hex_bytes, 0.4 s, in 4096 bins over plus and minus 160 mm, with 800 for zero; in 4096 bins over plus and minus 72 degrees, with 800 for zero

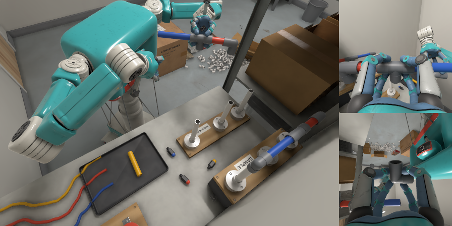R -47 428 485, 23 66 72, -47 -57 67, 34, tips 0 -23 122, 25 0 123, 0 24 122, -16 0 120. L 114 353 538, -18 -14 -97, -69 -69 23, 33, tips 0 22 121, 22 0 122, 0 -24 121, -25 0 121. Base. Camera 1580, 2 83 56, 100 -3 0

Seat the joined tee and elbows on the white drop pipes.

862A3A6947577B03BDD848008008008008008008008008007F280080D800800800800800800DB0800800800800800800800800800800800800800800800
